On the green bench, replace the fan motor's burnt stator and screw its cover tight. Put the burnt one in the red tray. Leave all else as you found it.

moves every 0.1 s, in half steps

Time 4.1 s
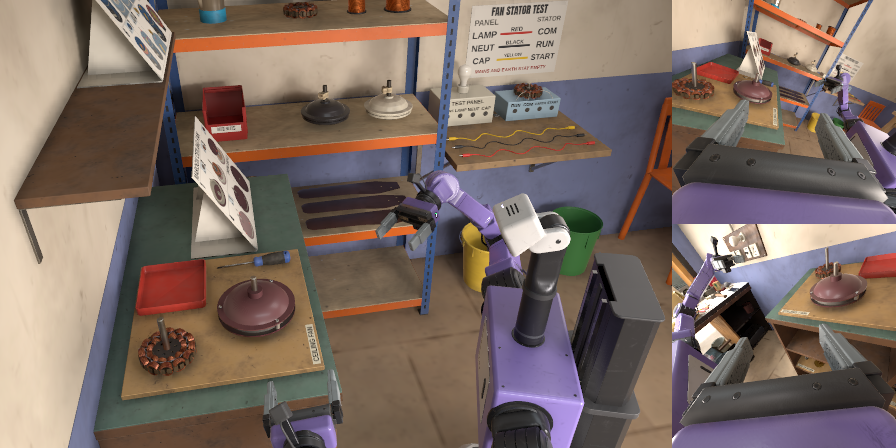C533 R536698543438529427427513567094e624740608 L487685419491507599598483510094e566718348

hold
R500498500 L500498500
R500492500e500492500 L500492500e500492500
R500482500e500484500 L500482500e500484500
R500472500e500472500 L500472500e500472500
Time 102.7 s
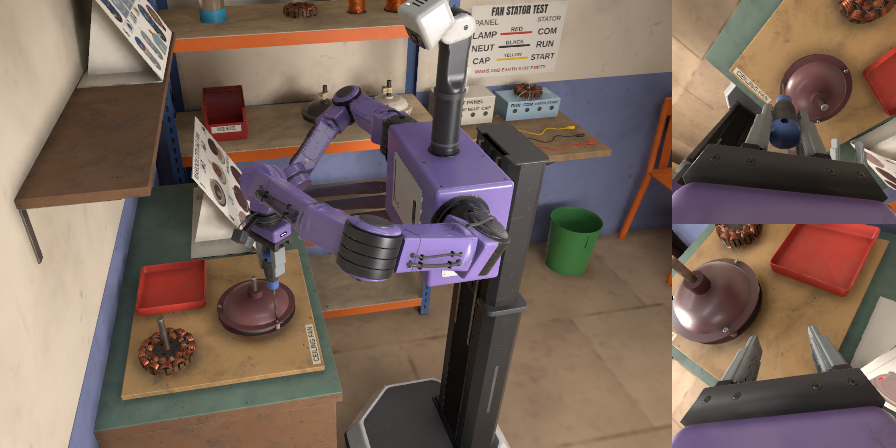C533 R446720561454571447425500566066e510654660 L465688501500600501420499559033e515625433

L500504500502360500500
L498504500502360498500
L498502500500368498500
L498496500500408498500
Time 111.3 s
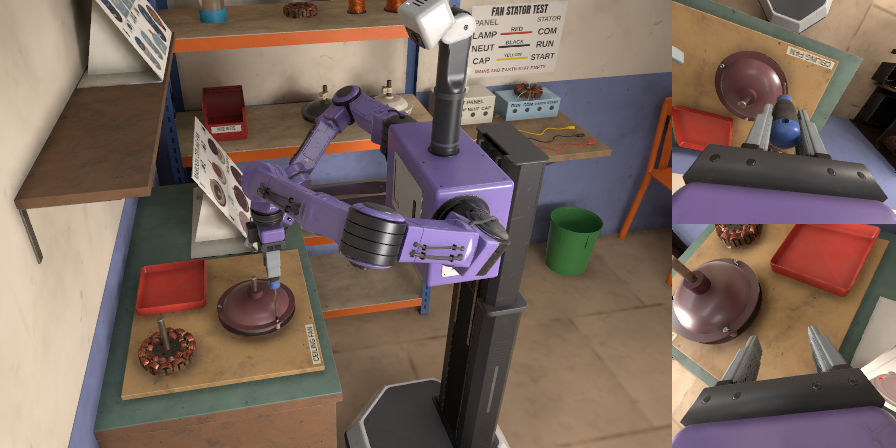C533 R446720561454571447425500566066e509654660 L465688501499600500535500406033e516620435

L500504500500368500500
L500504500500360500500
L500504500500358498500
L502504500500358498500
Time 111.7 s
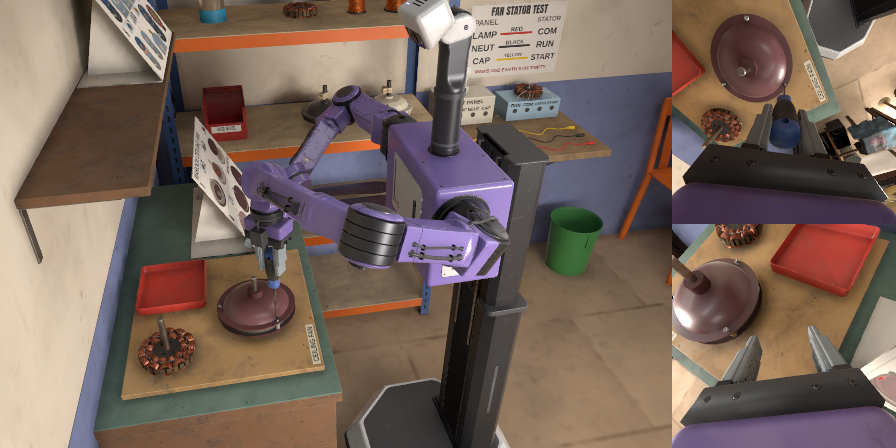C533 R446720561454571447425500566066e509654660 L465688501499600499592500462033e516620436

L502504500500358500500
L502504500500360500500
L502504500500360500500
L500504500500360498500
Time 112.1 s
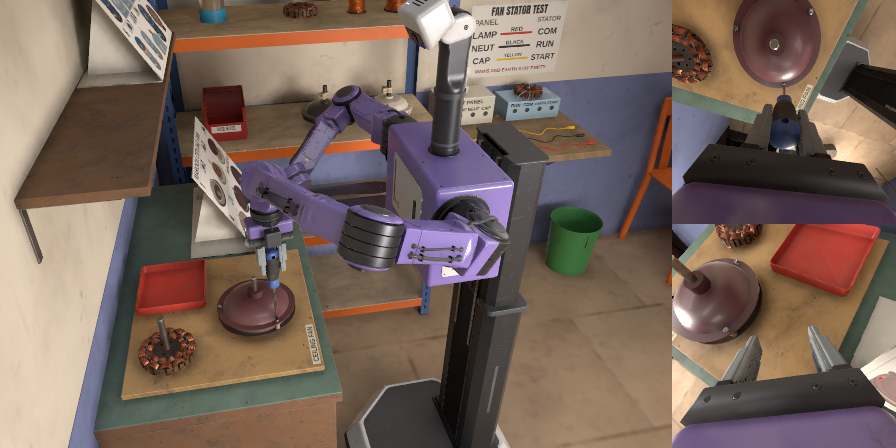C533 R446720561454571447425500566066e509654660 L465688501500600499589500545033e515621435

L500504500500358498500
L500504500500358498500
L502504502500358500500
L502504502500358500500e499518490
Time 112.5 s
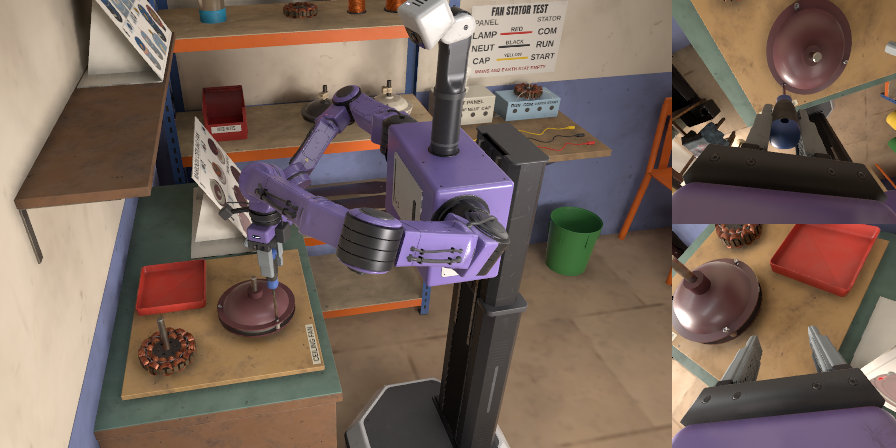C533 R446720561454571447425500566066e509654660 L465688501501600500535500594033e515622435

L502504502500358500500
L500504500502360498500
L500504500502360498500
L498504500502360498500
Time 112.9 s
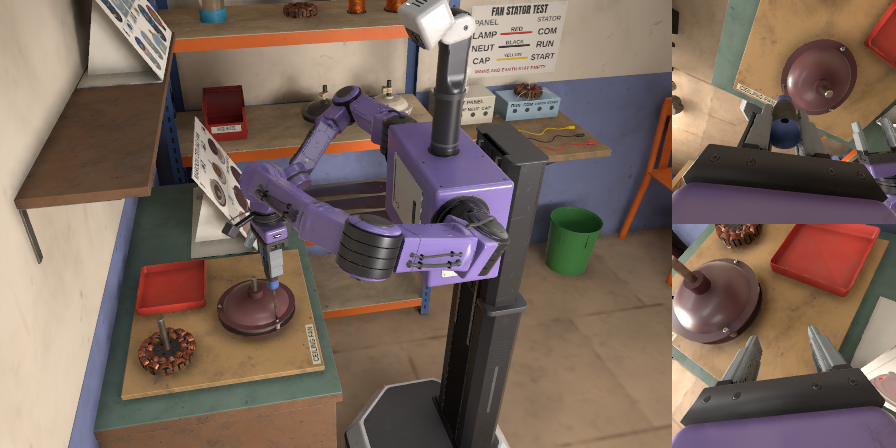C533 R446720561454571447425500566066e510654660 L465688501501600501452500588033e515625433

L500504502500358498500
L498504502500358498500
L500504502500358500500
L498502500500366500500
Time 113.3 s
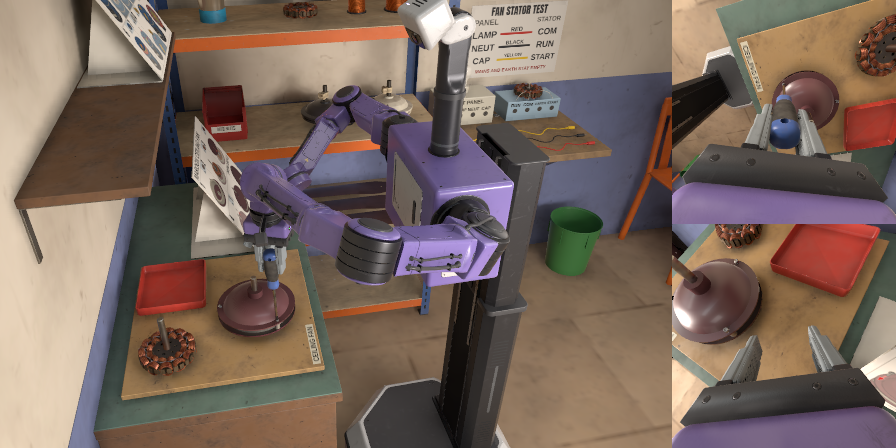C533 R446720561454571447425500566066e510654660 L465688501500600501401500510033e515626433

L500496500502406500500
L498490500502460500500
L500488500502536500500
L500492500500596500500
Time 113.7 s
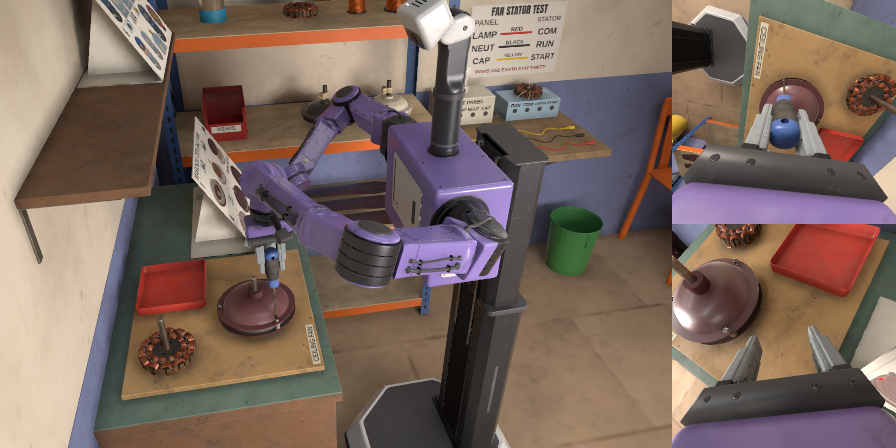C533 R445720561454571447425500566066e510655660 L465687501499600502403500477033e515626433

L502496500500632500500
L502498500500642502500
L502498500500644502500
L502500500500646502500
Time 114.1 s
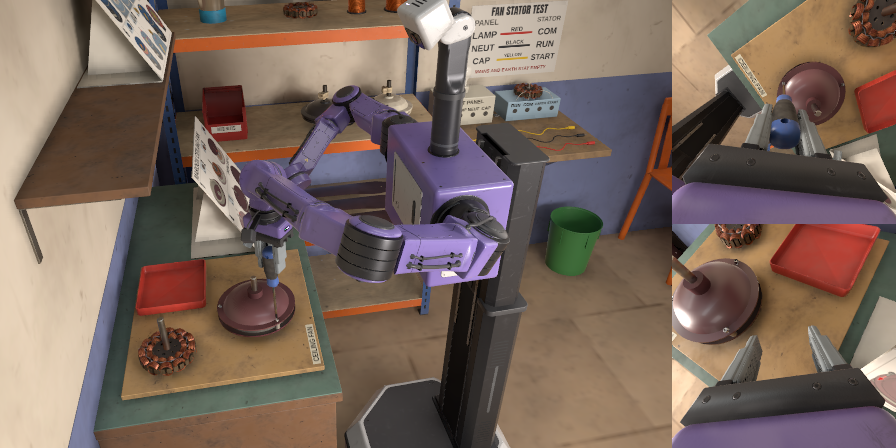C533 R445720561454571447425500566066e510654660 L465686501500600502418499557033e515625433

L500500500500646500500
L500500500500646500500
L500500498500644500500
L502500498502644502500
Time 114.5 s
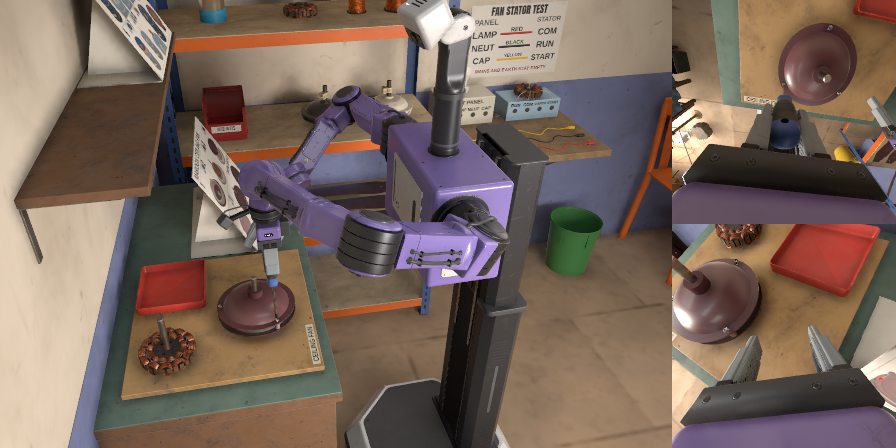C533 R445720561454571447425500566066e510654660 L465686501501600500494500600033e515623434

L500498498502644500500
L500498498500646500500
L498498500500646500500
L500500500500646502500
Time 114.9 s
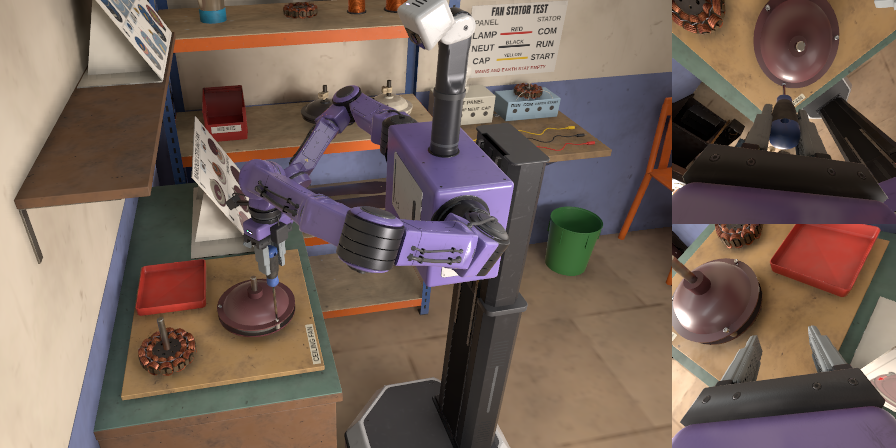C533 R446720561454571447425500566066e510654660 L465686501501600499574500567033e516621435

L500500500502646500500
L500500498502646500500
L500498498500644500500
L500498500500644502500
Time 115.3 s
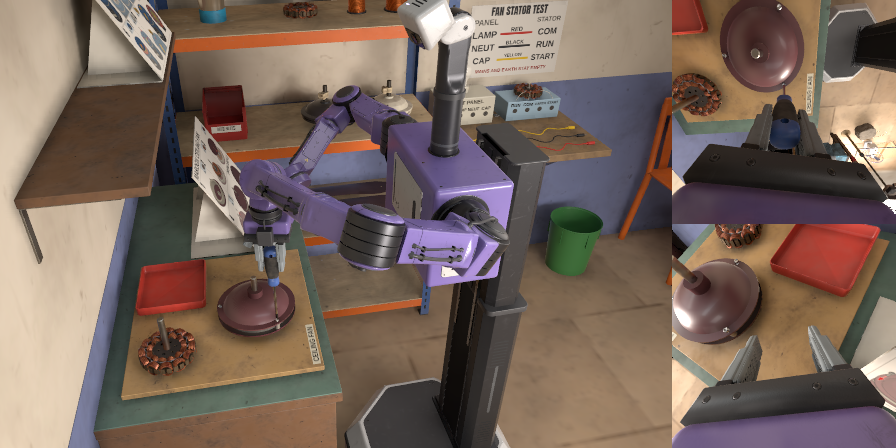C533 R446720561454571447425500566066e510654660 L465686501500600499599500484033e516620435

L500498502500646502500
L500500502500642500500
L498504500500620500500
L500508500500592500500
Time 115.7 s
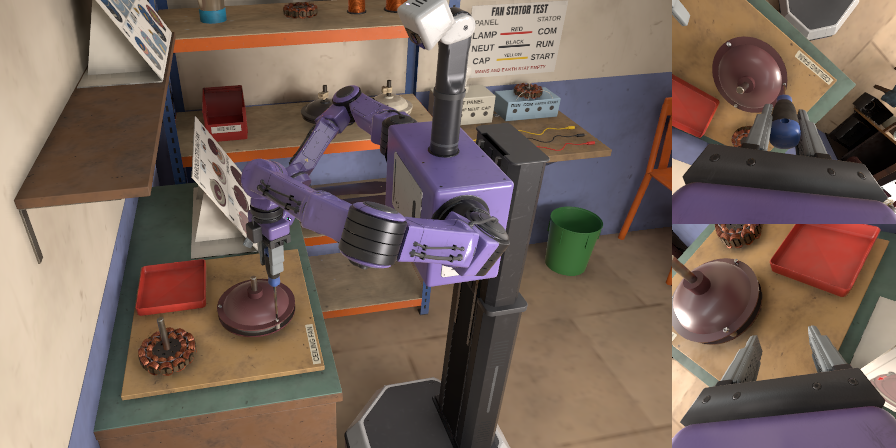C533 R446720561454571447425500566066e510654660 L465686501499600499553500415033e516620435

L500510500500554500500
L500510500500526500500
hold
L500504500
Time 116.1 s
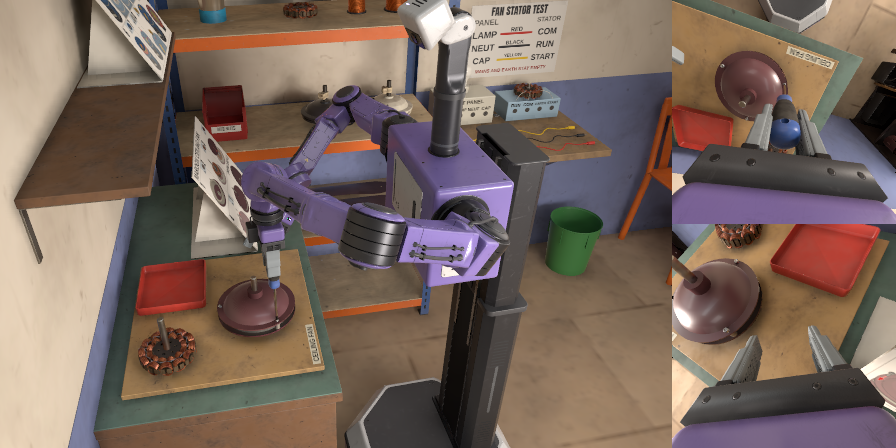C533 R446720561454571447425500566066e510654660 L465688501499600499531500405033e516620435

hold
hold
L500504500500452500500
L500504500500404500500
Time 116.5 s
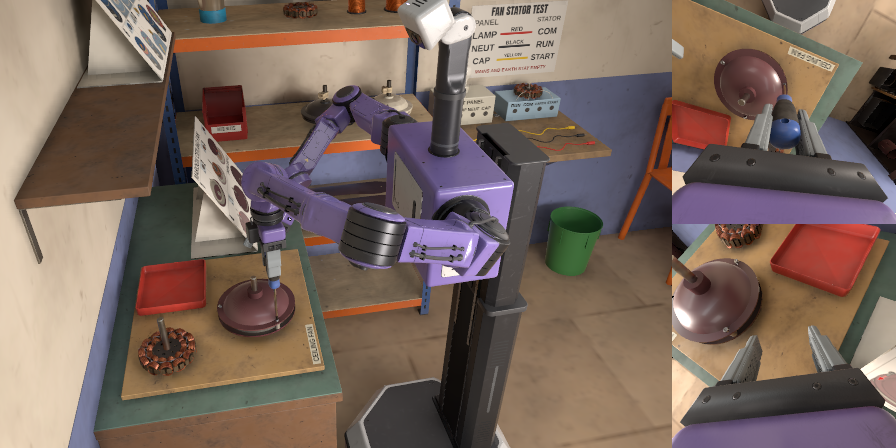C533 R446720561454571447425500566066e510654660 L465688501499600499543500410033e516620435

L500504500500368498500
L500504498500360498500
L502504498500360500500
L502504500500358500500
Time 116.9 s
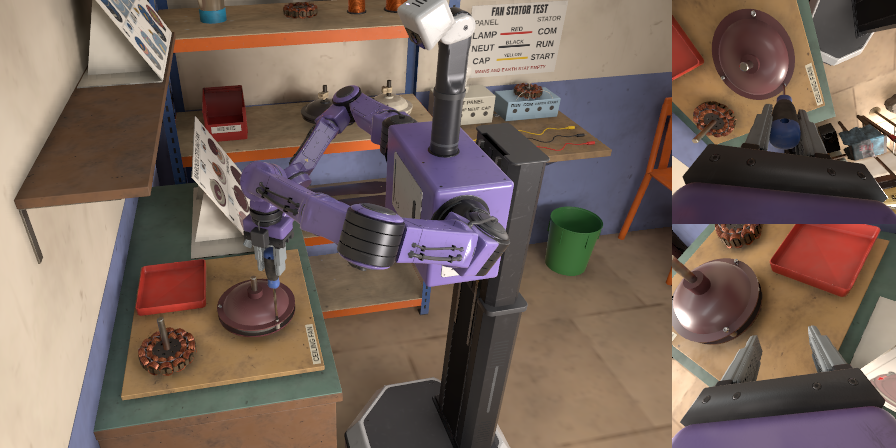C533 R446720561454571447425500566066e510654660 L465688501500600499596500472033e516621436

L502504500500358500500
L500504500500358498500
L500504500500360498500
L502504500500360498500
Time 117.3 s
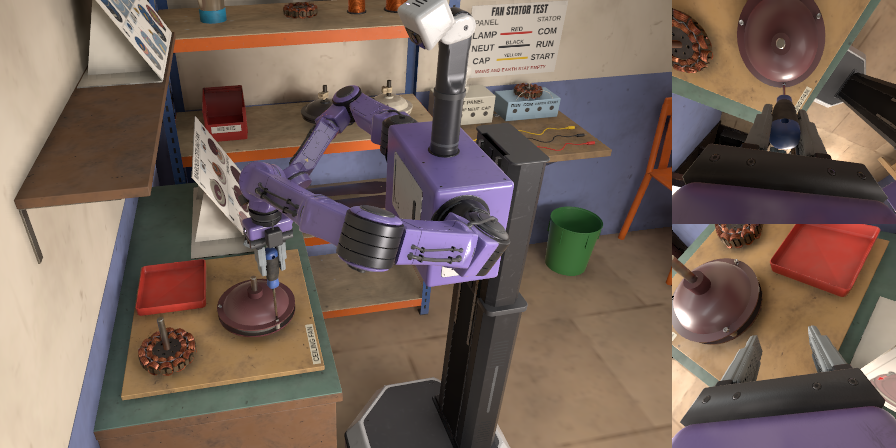C533 R446720561454571447425500566066e510654660 L465688501501600499584500554033e515621435

L502504502500360500500
L502504502500358500500e497516492
L502504502500358500500
L500504500502358498500
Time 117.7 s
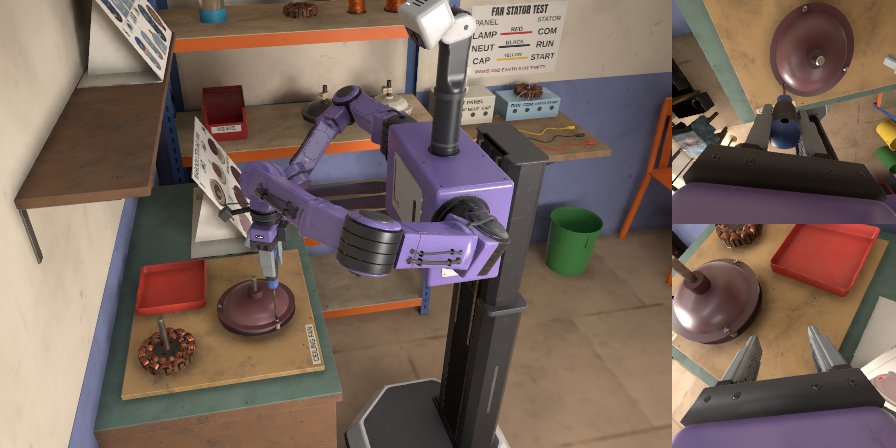C533 R446720561454571447425500566066e510654660 L465688501501600500514500599033e515623435

L500504500502360498500
L500504500502358498500
L500504502500358498500
L500504502500358498500
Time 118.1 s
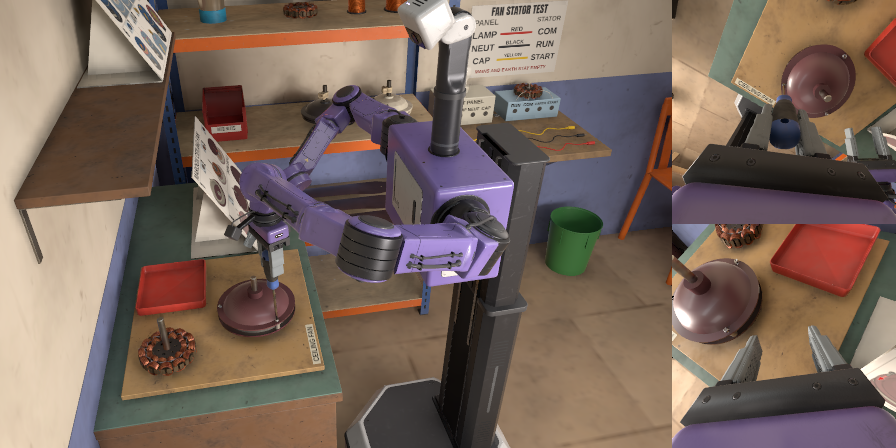C533 R446720561454571447425500566066e509654660 L465688501501600501434500575033e515625433

L500504502500360498500
L500504502500360500500
L500504500500360500500
L498502500502366500500
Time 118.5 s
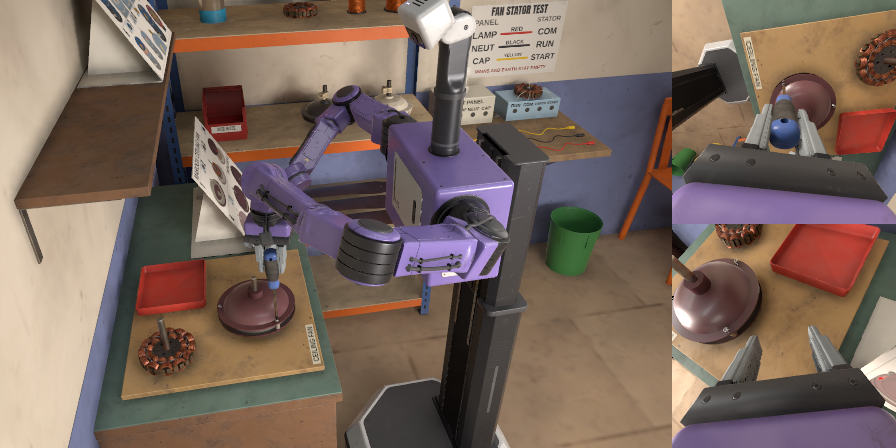C533 R446720561454571447425500566066e509654660 L465687501499600501400499500033e515626433

L498496500502406498500
L498490500502460498500
L500488500500536500500
L502492500500594502500
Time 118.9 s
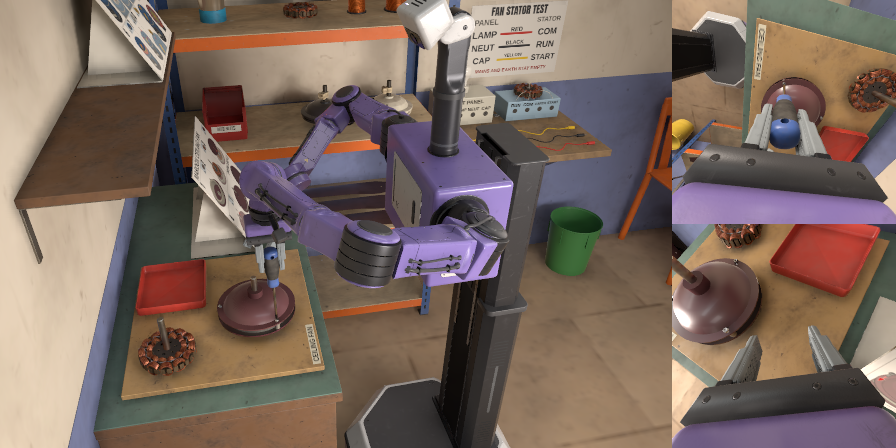C533 R445720561454571447425500566066e510654660 L465686501500600502401500486033e515627433

L502496500500632502500
L502498500500642500500
L500498500500644500500
L500500500500644500500
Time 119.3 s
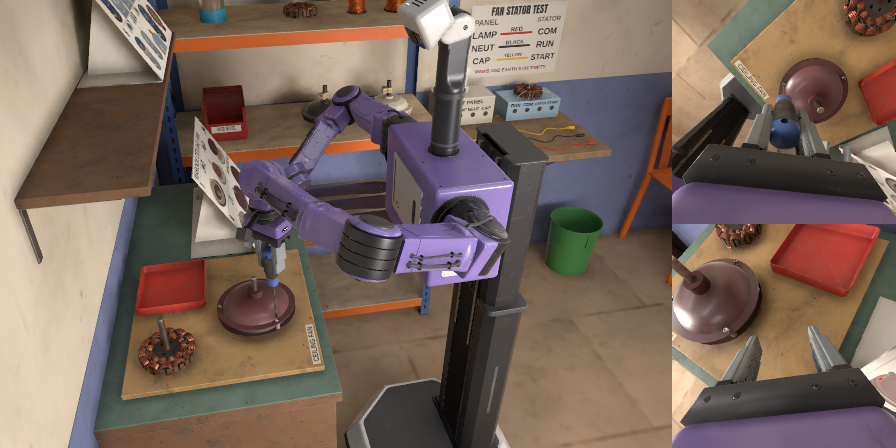C533 R445720561454571447425500566066e510654660 L465686501501600501425500566033e515625433

L502500500502646502500
L502500500502646502500
L502498498502646502500
L500500498500644500500
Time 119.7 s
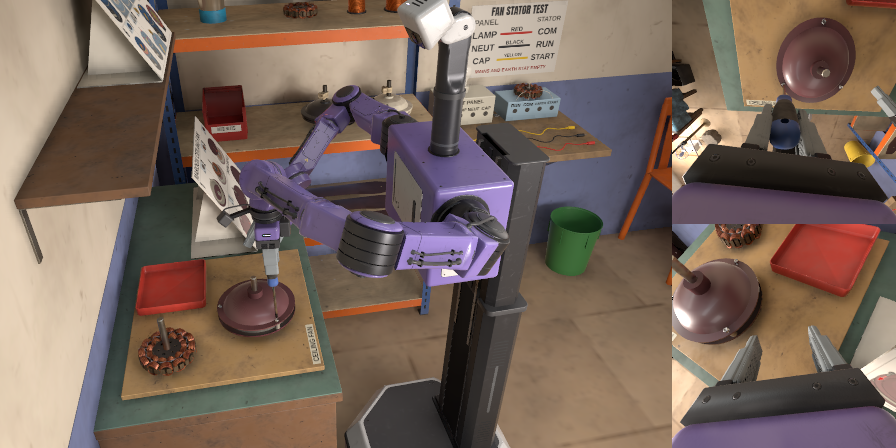C533 R446720561454571447425500566066e510654660 L465686501501600501505499600033e515623434

L500500498500644500500
L500500500500646500500
L500498500500646502500
L500498498500646502500
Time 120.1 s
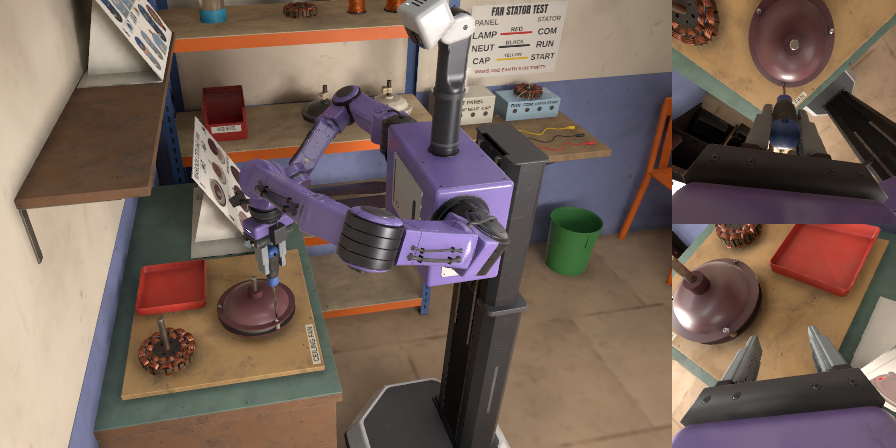C533 R445720561454571447425500566066e509654660 L465686501501600499581500559033e516621435

L500498498500646502500
L498500500500646500500
L498500500500644500500
L498500500500644500500
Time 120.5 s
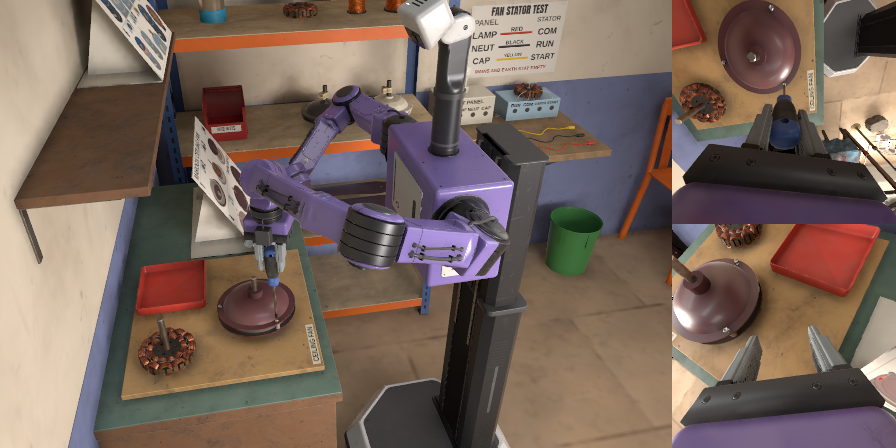C533 R446720561454571447425500566066e509654660 L465686501499600499596500474033e516620435

L500498500500646500500
L500498500500642500500
L500502500500620500500
L500508500500592500500
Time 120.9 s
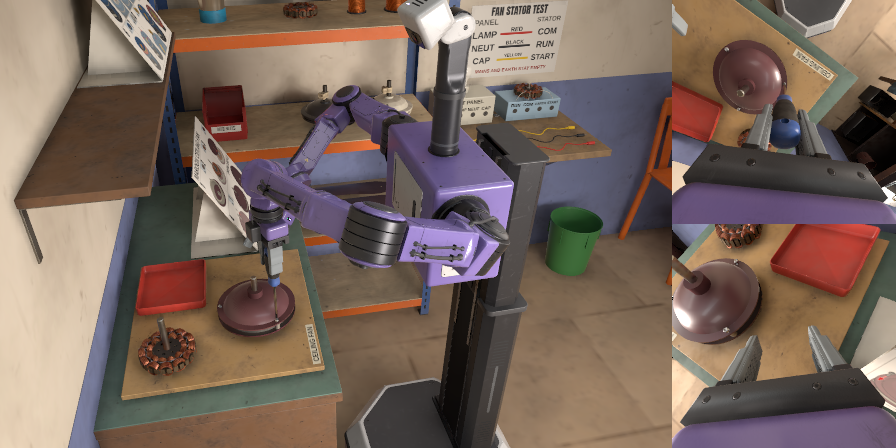C533 R446720561454571447425500566066e510654660 L465686501498600499547500412033e516619435

L500512500500554500500
L500510500500526500500
L500506500
hold
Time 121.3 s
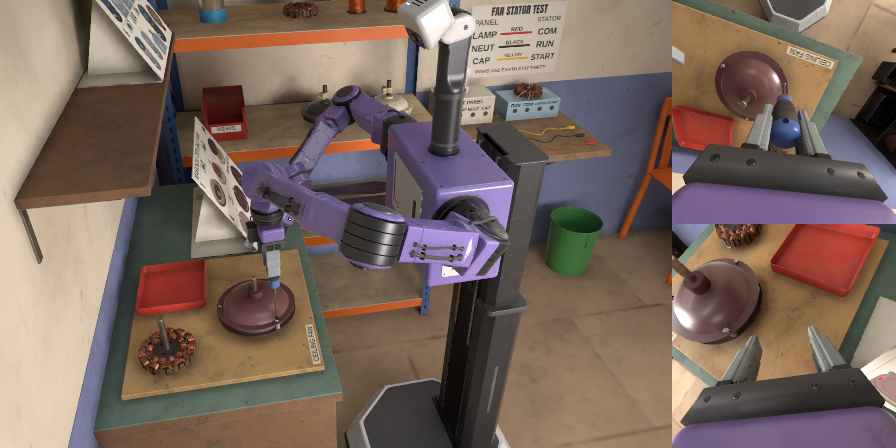C533 R446720561454571447425500566066e509654660 L465687501498600500530500405033e516620435

hold
L500504500500452500500
L500504500500404500500
L500504500500368498500
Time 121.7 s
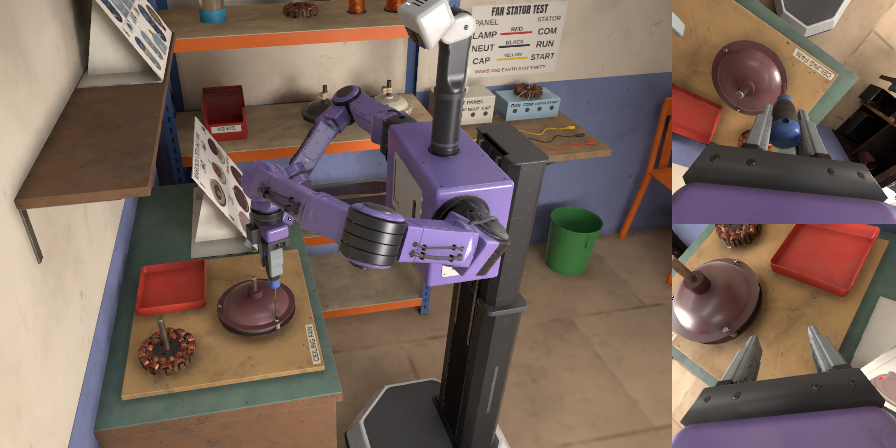C533 R446720561454571447425500566066e509654660 L465687501499600499560500420033e516620435

L500504500500360498500
L502504500500358500500
L502504500500358500500
L502504500500360500500e497516494
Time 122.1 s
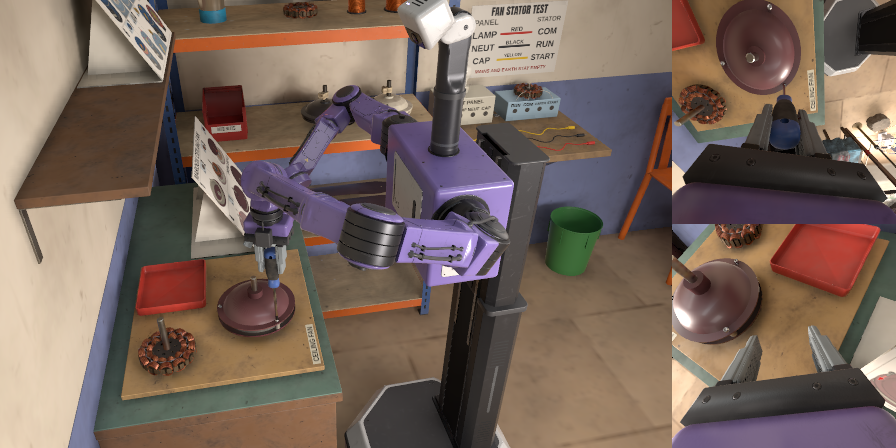C533 R446720561454571447425500566066e509654660 L465687501500600498600500493033e516620436

L500504500500360500500
L500504500500360498500
L500504500502358498500
L502504500500358500500
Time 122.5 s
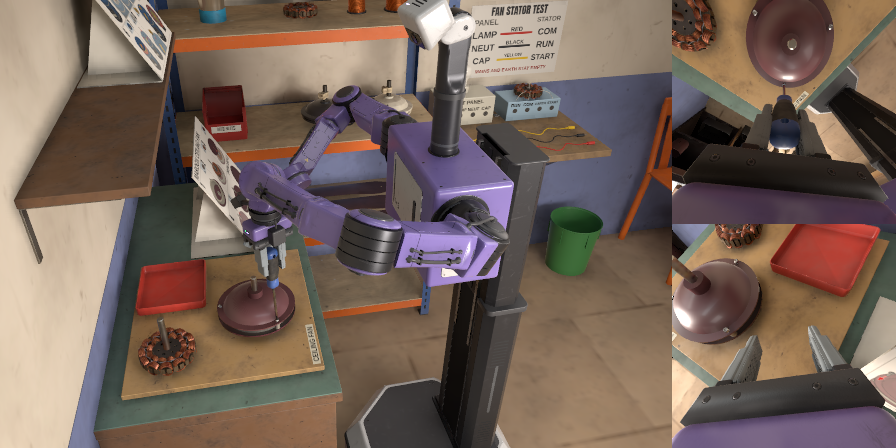C533 R446720561454571447425500566066e510655660 L465687501501600499571500571033e515623435

L502504500500358500500
L502504502500360500500
L500504500500360498500
L500504502500358498500
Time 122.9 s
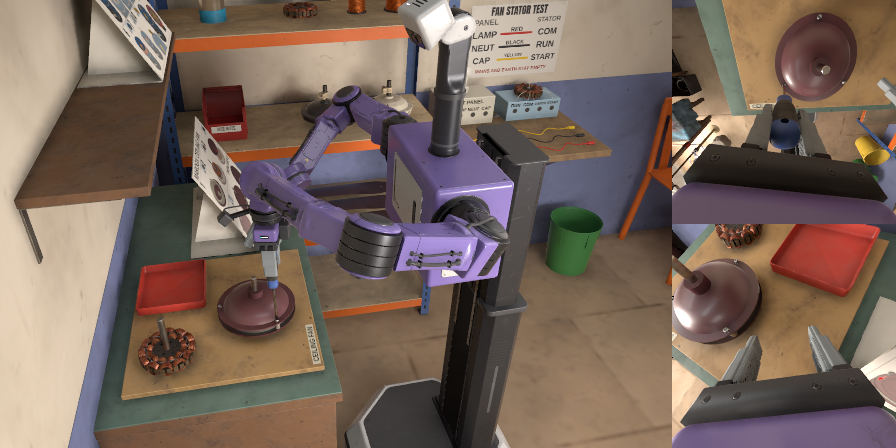C533 R446720561454571447425500566066e510654660 L465687501501600500493500600033e515624434

L500504500502358498500
L500504502500358500500
L500504502500360500500
L500504502500360498500
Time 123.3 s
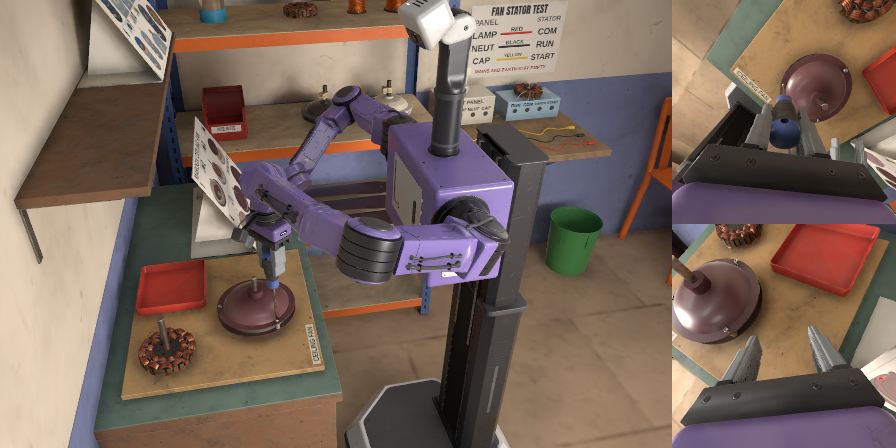C533 R446720561454571447425500566066e510655660 L465687501500600501420500560033e515626433

L500504500502360498500
L498504500502358500500
L500502500502366500500
L498496500500406500500
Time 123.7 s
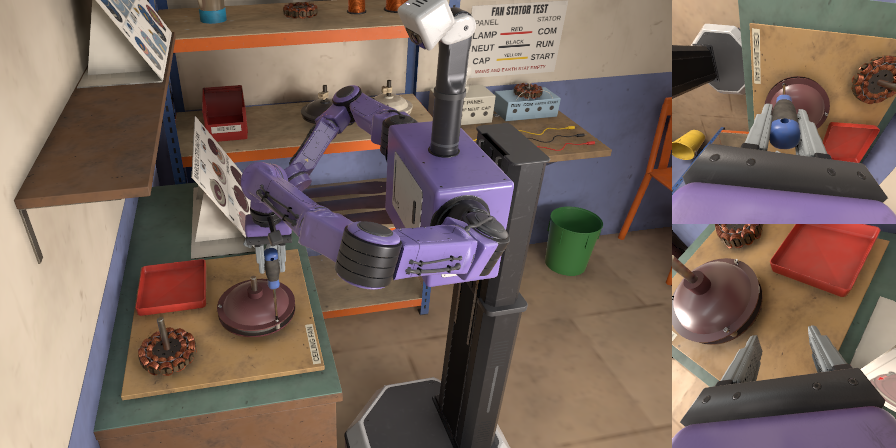C533 R446720561454571447425500566066e510655660 L465687501499600501402499481033e515627432

L498490500500460500500
L500488502500536500500
L502490502502594500500
L502496500500632500500
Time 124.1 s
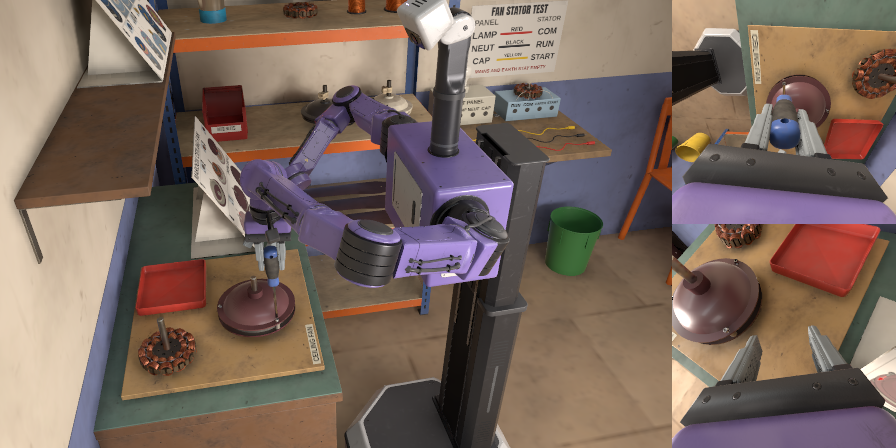C533 R446720561454571447425500566066e510655660 L465686501500600502400500505033e515627433

L500500498500642500500
L500500498500646502500
L500500500502646502500
L502498500500646500500
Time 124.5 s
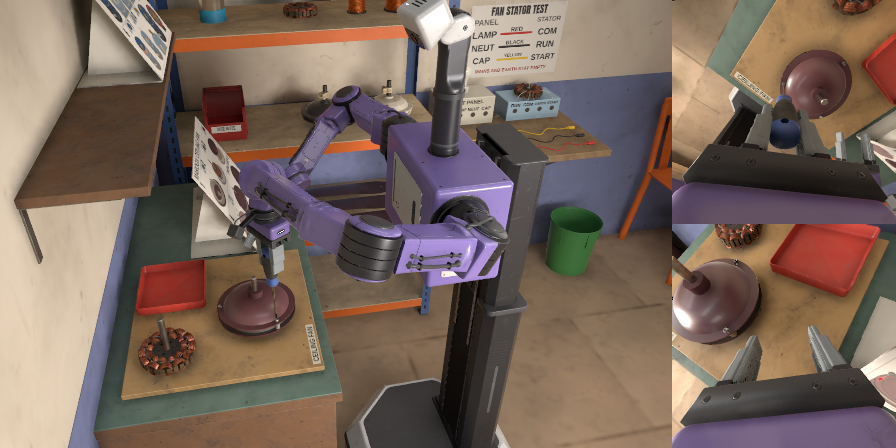C533 R445720561454571447425500566066e510654660 L465686501501600502442499581033e515625433

L502500500500644500500
L502498498500644502500
L500500500502644502500
L500500498500646500500
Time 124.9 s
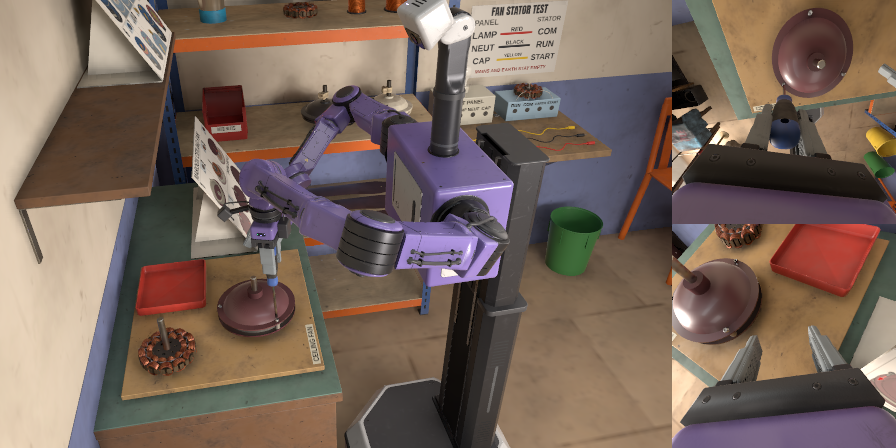C533 R446720561454571447425500566066e510655660 L465686501501600500527499596033e515623434

L500500498500646500500
L500498498500646500500
L500498500502646500500
L500498500500644500500
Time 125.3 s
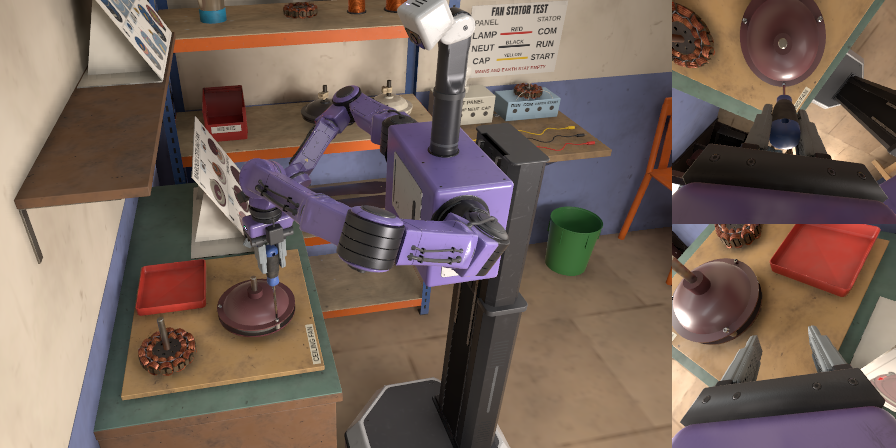C533 R446720561454571447425500566066e510655660 L465686501501600499592500539033e516621435

L500500500500644500500
L500500500500646502500
L500500500502646500500
L498498500502646500500
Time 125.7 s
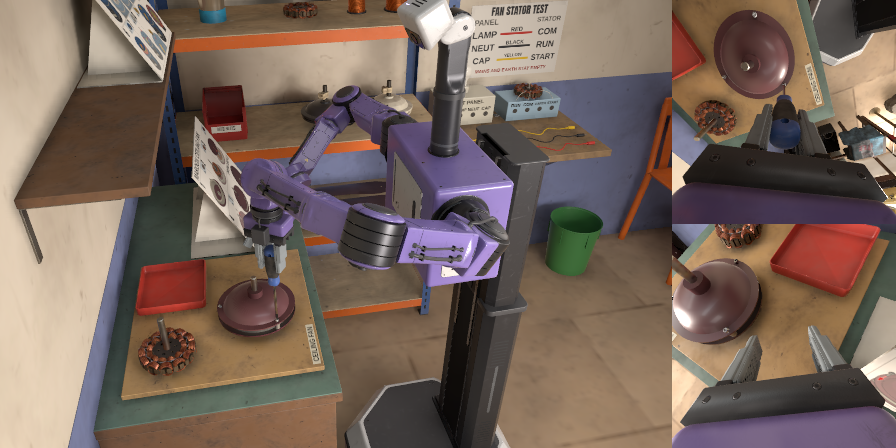C533 R446720561454571447425500566066e510655660 L465686501499600499588500452033e516620435

L498500500500640500500
L498502500500620502500
L500508500500592500500
L500510500500556500500
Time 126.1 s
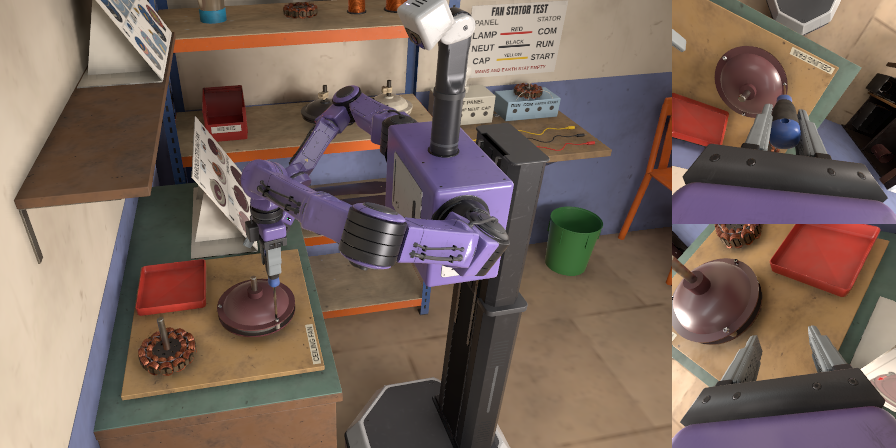C533 R446720561454571447425500566066e510655660 L465687501499600500537500407033e516620435

L502510500
L500506500
L500504500
L500504500
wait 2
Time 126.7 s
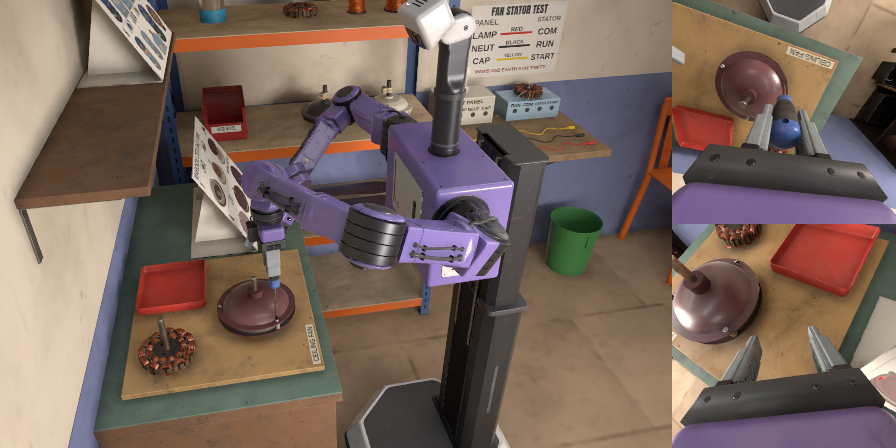C533 R446720561454571447425500566066e510654660 L465687501499600500530500405033e516620435

L500504500500452500500
L500504500500404500500
L500504500500368500500
L500504498500360500500
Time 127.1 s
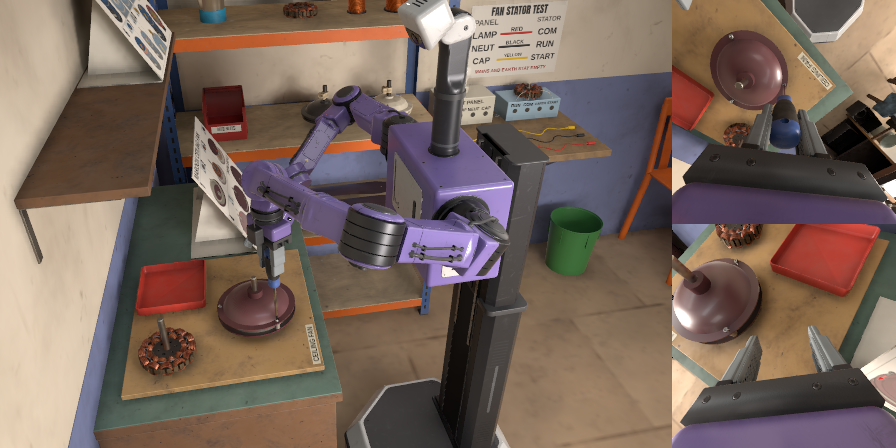C533 R446720561454571447425500566066e510655660 L465687501499600499576500435033e516620435

L500504498500358500500
L502504498500358500500
L502504500500360500500
L502504500500360500500e495516494
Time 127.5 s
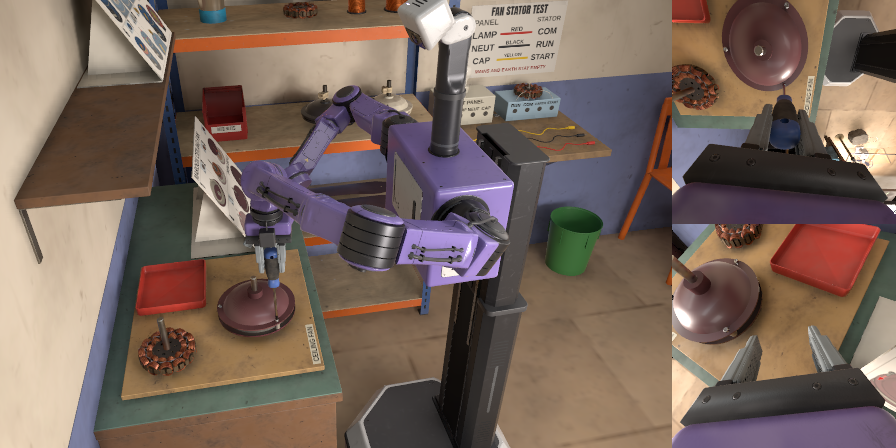C533 R446720561454571447425500566066e510655660 L465687501500600499600500504033e516621435

L500504500500360498500
L500504500500358498500
L500504500502358498500
L502504502500358500500
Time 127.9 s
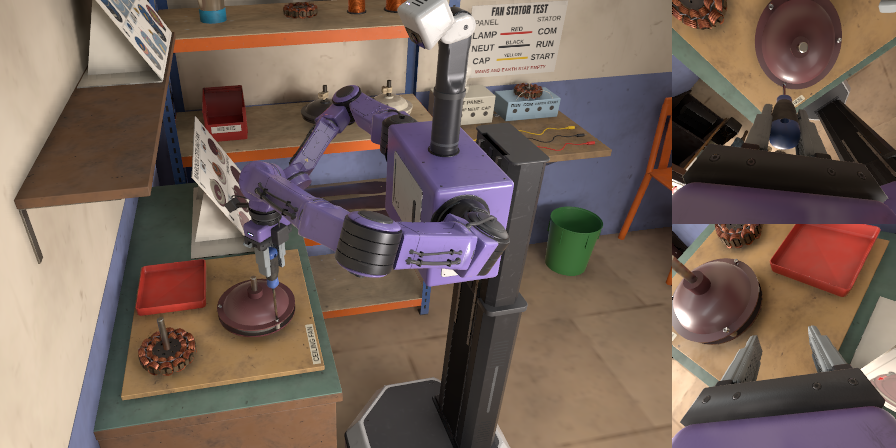C533 R446720561454571447425500566066e509654660 L465687501501600500554500584033e515623435

L502504502500358500500
L502504502500358500500
L500504500502360498500
L500504500502360498500
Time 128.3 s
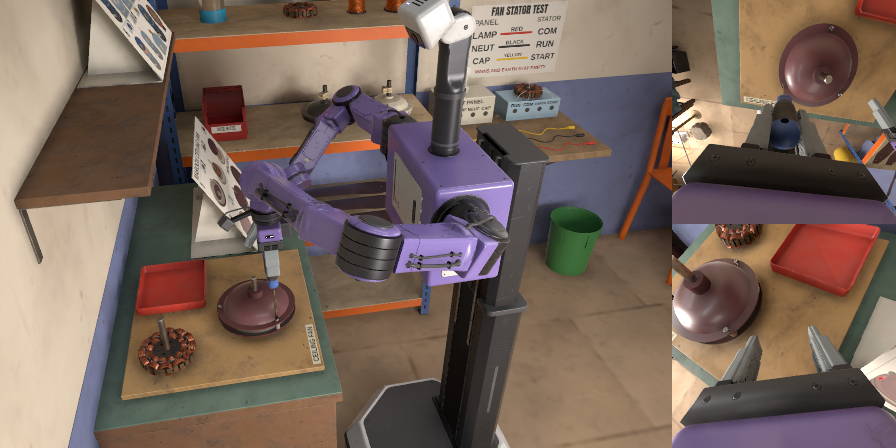C533 R446720561454571447425500566066e509654660 L465687501501600501472500596033e515625434

L500504500500360498500
L500504502500358498500
L500504502500358498500
L500504500500358498500
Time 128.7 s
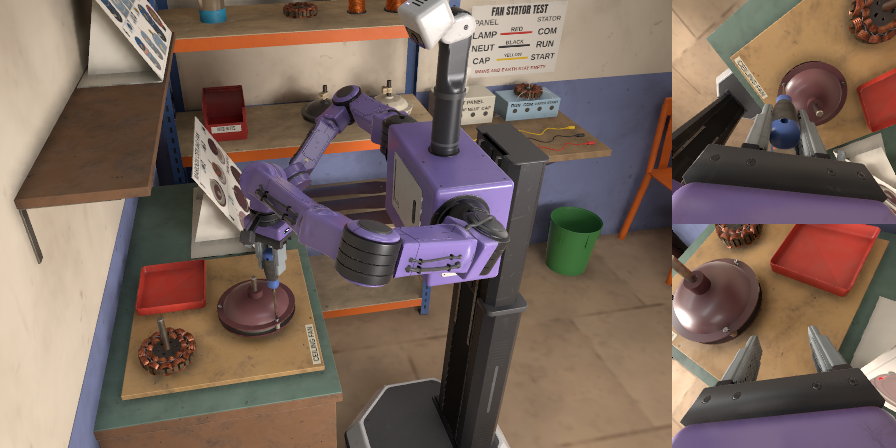C533 R446720561454571447425500566066e509654660 L465687501500600501409500541033e514627433

L500504500500360500500
L498504500500366500500
L500504500500406498500
hold
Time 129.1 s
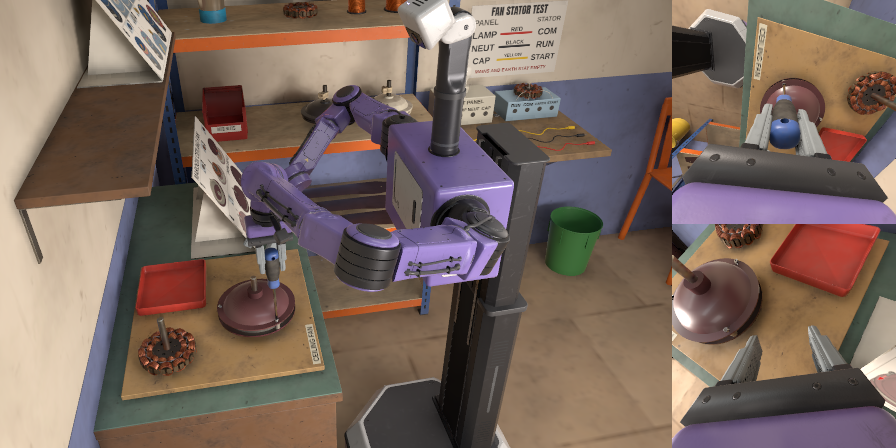C533 R446720561454571447425500566066e509654660 L465687501499600501404499472033e514628432

L500504500
L500504500500496500500
hold
hold
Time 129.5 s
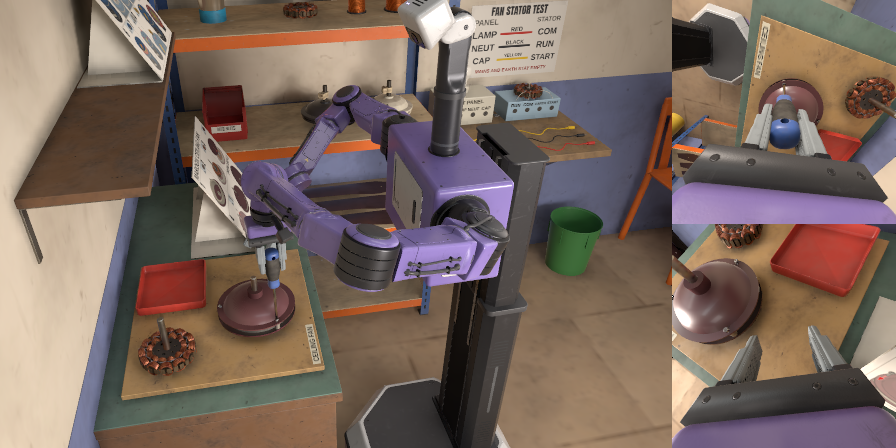C533 R446720561454571447425500566066e509654660 L465687501499600501405499470033e514628432

L500494500
R500498496 L500484498502500500500
R506486480 L507462493
R511468461 L514444481
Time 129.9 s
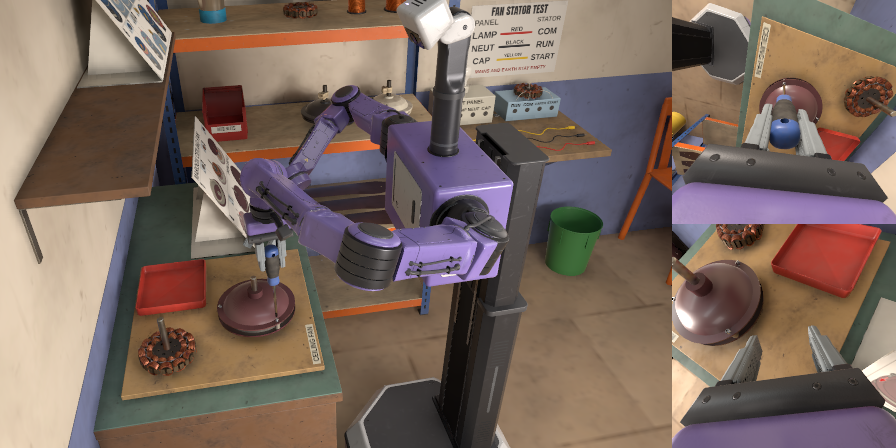C533 R446719560454571447425500566066e509654660 L465684501499600502405500470033e515627432

R519450441e464494477 L520430457507500507500
R522442428500502500500e452494470 L521432434515500511500
R525442418500504498500 L517450411524500520500
R523446412502510498500 L514472399530500525500
